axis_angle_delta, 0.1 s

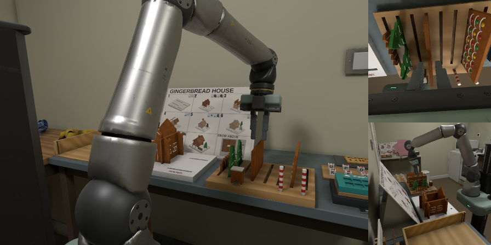R 486 -143 130, -21 1 -98, -1 -100 0, 20. Base. Camera -213 -270 299, 87 47 -18, 47 -88 -4

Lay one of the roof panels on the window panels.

position: -0.2 0.0 -1.4; rotation: -0.65 0.76 -0.01 0.4
